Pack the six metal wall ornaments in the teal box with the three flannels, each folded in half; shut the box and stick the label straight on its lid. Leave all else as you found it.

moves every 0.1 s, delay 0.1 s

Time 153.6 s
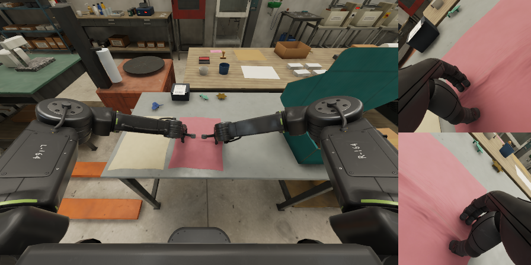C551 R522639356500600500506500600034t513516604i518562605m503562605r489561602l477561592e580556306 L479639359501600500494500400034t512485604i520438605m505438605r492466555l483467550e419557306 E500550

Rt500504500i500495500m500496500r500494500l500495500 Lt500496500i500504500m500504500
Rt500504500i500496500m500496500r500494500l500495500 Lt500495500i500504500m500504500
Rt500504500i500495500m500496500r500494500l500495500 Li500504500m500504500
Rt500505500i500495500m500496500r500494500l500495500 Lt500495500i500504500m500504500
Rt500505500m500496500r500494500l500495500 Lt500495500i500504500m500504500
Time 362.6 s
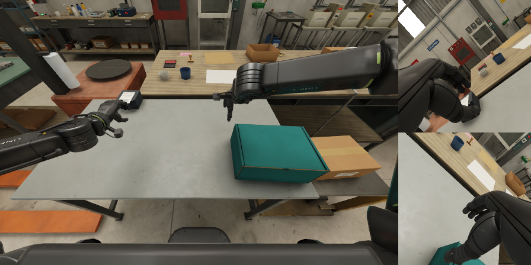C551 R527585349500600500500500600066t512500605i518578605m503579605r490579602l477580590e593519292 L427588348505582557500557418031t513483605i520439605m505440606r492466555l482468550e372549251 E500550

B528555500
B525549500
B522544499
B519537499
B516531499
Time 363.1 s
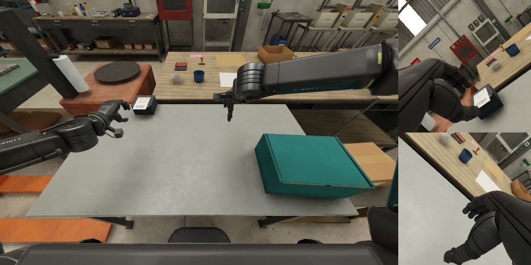C551 R528585348500600500500500600066t512500605i518578605m503579605r490579602l477580590e592519292 L427588348505582557500557418031t513483605i520439605m505440606r492466555l482468550e371549252 E500550

B512523500
B508516500
B504508500
hold
hold
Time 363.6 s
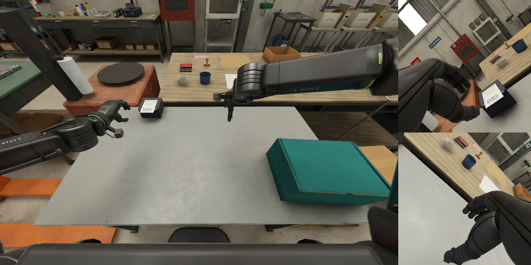C551 R528585348500600500500500600066t512500605i518578605m503579605r490579602l477580590e594519291 L428588348505582557500557418031t513483605i520439605m505440606r492466555l482468550e373549251 E500550

hold
hold
hold
L500502501501500500500t499497500i500502501m500502500
L501504503502500500500t500495499i500501500m500503499
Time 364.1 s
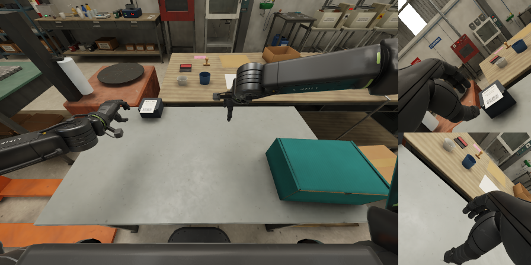C551 R527585349500600500500500600066t512500605i518578605m503579605r490579602l477580590e593519292 L427587348505582557500557418031t513483605i520439605m505440606r492466555l482468550e372549251 E500550

L501510508504499501500t500498500m500501500
L500516513506499501500i500501500
L499522518509499501500
L499526520510499501500
L499528522511499501500
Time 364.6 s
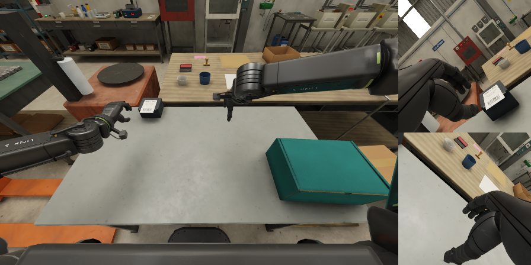C551 R527585349500600500500500600066t512500605i518578605m503579605r490579602l477580590e593519292 L426592352504579562500562421026t513480605i520441605m505441606r492466555l482468550e373550256 E500550

L500530522512499501500
L499530523512499501500
L500530523512499501500e516516533
L500530523512499501500
L499530523512499501500
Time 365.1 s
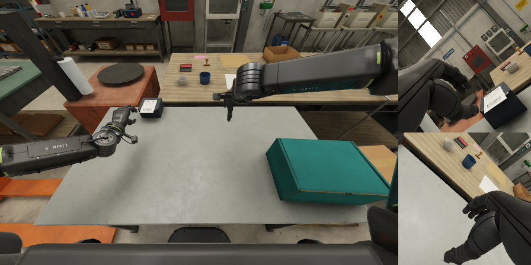C551 R527585349500600500500500600066t512500605i518578605m503579605r490579602l477580590e593519292 L426603362502568573500573432026t513480605i520441605m505441606r492466555l482468550e377555266 E500550

L499530523511499501500
L499528523511499501500
L500526522510499501500
L500523521510499501500
L500519520508499500500e522519522
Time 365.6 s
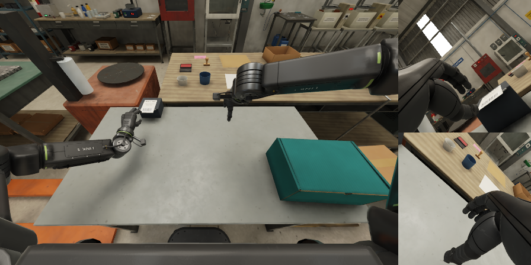C551 R527585348500600500500500600066t512500605i518578605m503579605r490579602l477580590e593519292 L425615372500556583500583444026t513480605i520441605m505441606r492466555l482468550e387565279 E500550

L500515519507499500500e522516521
L501512519506499500500
L501511518506500500500
L501509517505500500500
L500508515505500500500
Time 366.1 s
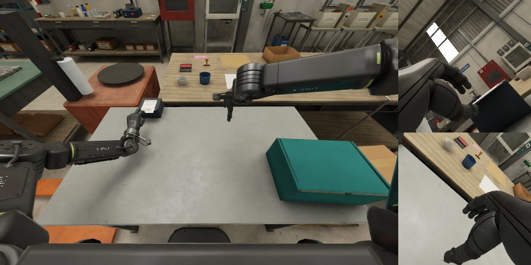C551 R527585348500600500500500600066t512500605i518578605m503579605r490579602l477580590e593519292 L425621380500548588501588452026t513480605i520441605m505441606r492466555l482468550e393570285 E500550

L500506511
L500504508
hold
L501500501501500500500
hold
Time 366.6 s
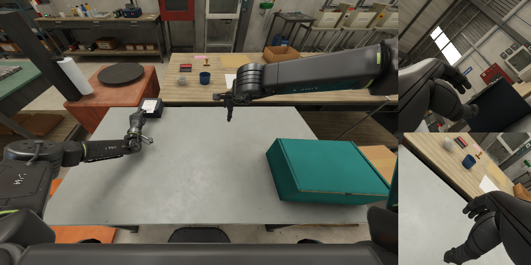C551 R527585348500600500500500600066t512500605i518578605m503579605r490579602l477580590e593519292 L425623385500544590501590456026t513480605i520441605m505441606r492466555l482468550e398574288 E500550

L501499499
hold
hold
L500499501
L500499503
L500499507
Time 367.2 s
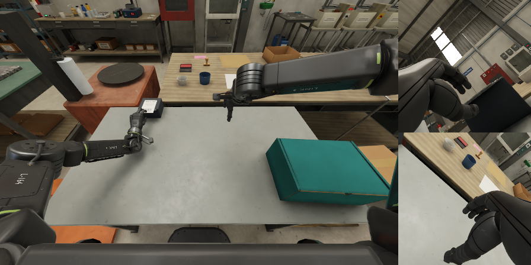C551 R527585348500600500500500600066t512500605i518578605m503579605r490579602l477580590e593519292 L425624385500544590501590456026t513480605i520441605m505441606r492466555l482468550e398574288 E500550

L501499509500499501500
L501499511
L501499511
L501499512
L500499511
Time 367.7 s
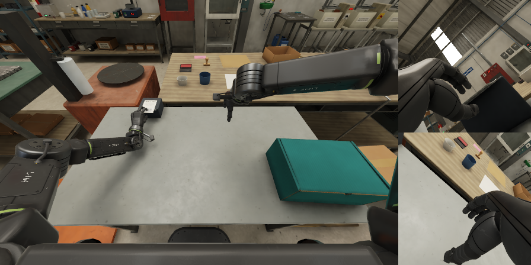C551 R527585348500600500500500600066t512500605i518578605m503579605r490579602l477580590e593519292 L425624390499544590500590456026t513480605i520441605m505441606r492466555l482468550e401575290 E500550

L500499510
L500499508
hold
hold
hold
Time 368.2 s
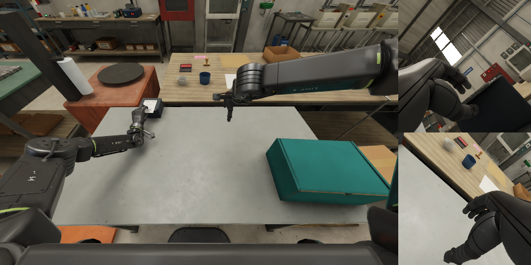C551 R527585348500600500500500600066t512500605i518578605m503579605r490579602l477580590e593519291 L425624393499544590500590456026t513480605i520441605m505441606r492466555l482468550e403576292 E500550

hold
L501499499t500496500i500503500m500503500
Lt500494500i500505500m500506500
Li500505500
Lt500494500i500505500m500506500
Lt500495500i500505500m500506500
Lt500495500i500505500m500506500
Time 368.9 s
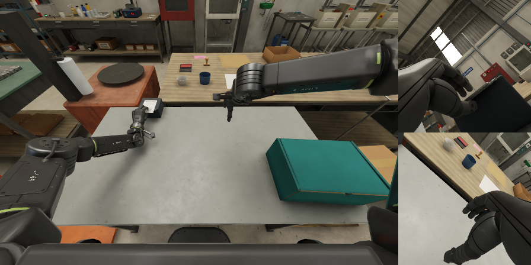C551 R527585348500600500500500600066t512500605i518578605m503579605r490579602l477580590e593519291 L425624393499544590500590456013t513473605i520447605m505448606r492466555l482468550e403576292 E500550

Lt500495500i500506500m500506500
Lt500494500i500506500m500506500
Lt500494500i500506500m500506500
Lt500498499i500502499m500502499
Lt500493497i499503498m500504497r500500499
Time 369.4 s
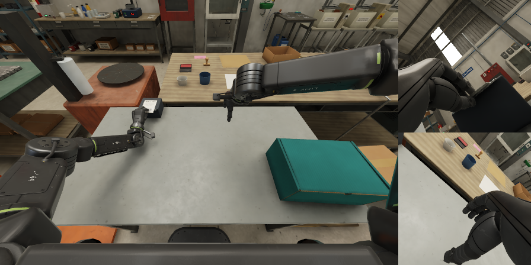C551 R527585348500600500500500600066t512500605i518578605m503579605r490579602l477580590e593519292 L425623393499544590500590456001t513468606i520454606m505455607r492466555l482468550e403576292 E500550

Lt501490496i499504498m500505496r500500497l501500498
hold
Lt501493497m499506497
Li499504498r500500498l501500498
Lr500500498
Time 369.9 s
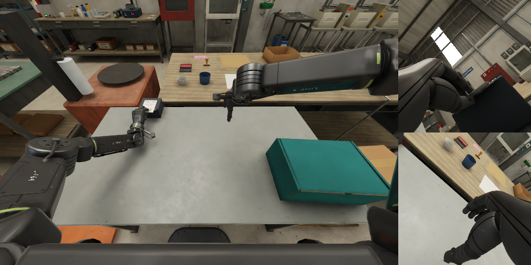C551 R527585348500600500500500600066t512500605i518578605m503579605r490579602l477580590e593519292 L425623393499544590500590456000t513466604i520455605m505454606r492466552l483468548e403576292 E500550

Lr500500498l500500498
hold
Lt501493498r500500498l500500498
hold
L500499498
L500498497r499499498l500499499
L500497496
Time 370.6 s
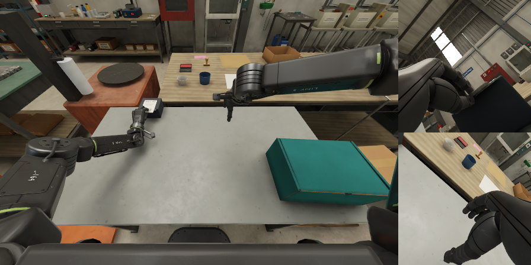C551 R527585348500600500500500600066t512500605i518578605m503579605r490579602l477580590e593519292 L425624393499544590500590456000t513466604i520455605m505454606r492466549l483468544e403576292 E500550

L500496494
L500495493
L500494491
L500493490
L501493490
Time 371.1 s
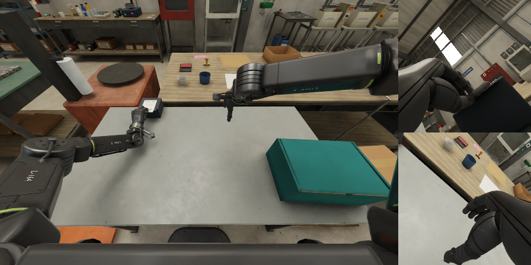C551 R527585348500600500500500600066t512500605i518578605m503579605r490579602l477580590e593519291 L425623391499544590500590456000t513465604i520455605m505455605r491465548l482467543e401575290 E500550

L501494493e498495501
L501495495
L500495495
L500495494
L500495494
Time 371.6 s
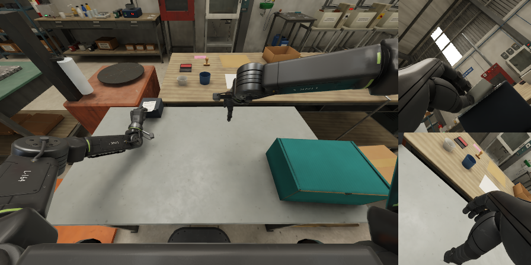C551 R527585348500600500500500600066t512500605i518578605m503579605r490579602l477580590e593519291 L425621389499544590500590456000t513465604i520455605m505456605r491465548l482467543e399573289 E500550

L501495494
L501495495
L501496496
hold
L500498498
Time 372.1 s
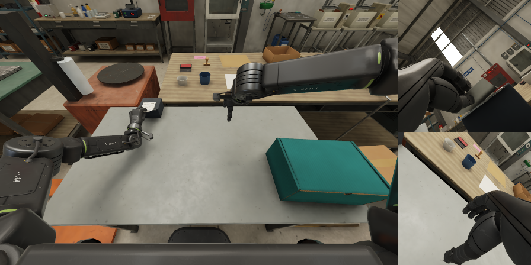C551 R527585348500600500500500600066t512500605i518578605m503579605r490579602l477580590e593519292 L425619388499544590500590456000t513465604i520455605m505456605r491465548l482467543e398572289 E500550

hold
hold
L501497498
L501496497
L501492495501500500500
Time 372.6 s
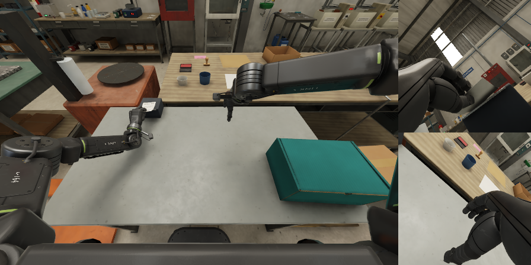C551 R527585348500600500500500600066t512500605i518578605m503579605r490579602l477580590e593519291 L425619387499544590500590456000t513465604i520455605m505456605r491465548l482467543e397572289 E500550

L501490493
L500486491502500500500
L500484489
L501482489502500500500
L501481488502500500500
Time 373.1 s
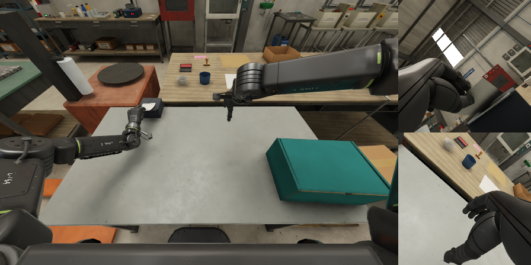C551 R527585348500600500500500600066t512500605i518578605m503579605r490579602l477580590e593519291 L425615385499543590500590457000t513465604i520455605m505456605r491465548l482467543e394569286 E500550

L503480487502500500500
L505479485503500500500t499494498i499504499m500503499r500499499l500499500
L508478483e490489492
L510477481503500500500
L512476480503500500500
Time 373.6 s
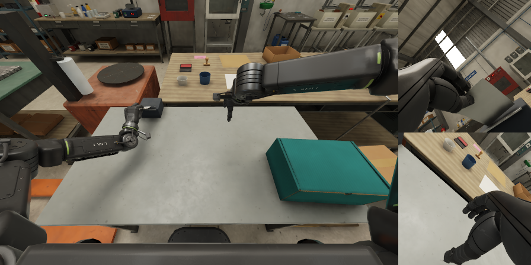C551 R527585348500600500500500600066t512500605i518578605m503579605r490579602l477580590e593519292 L426608380498540591501591460000t513465604i519455605m505456605r491465547l482466543e390566283 E500550

L513476479503500500500e489497487
L514475479504501500500
L514475478
L516476478504501500500
L519477478
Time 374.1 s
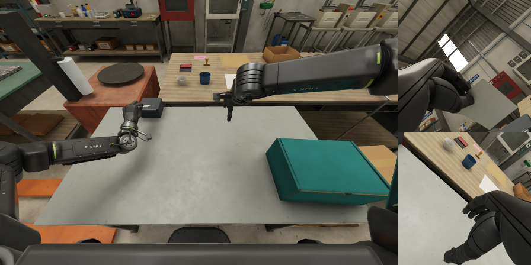C551 R527585348500600500500500600066t512500605i518578605m503579605r490579602l477580590e593519292 L431598372499537593500593463000t513465604i519455605m505456605r491464547l482466543e385564278 E500550

L522480477503500500500e496504493
L526482477e498509494
L529484476502500500500e500514495
L530485476e502518496
L531486476e503521496
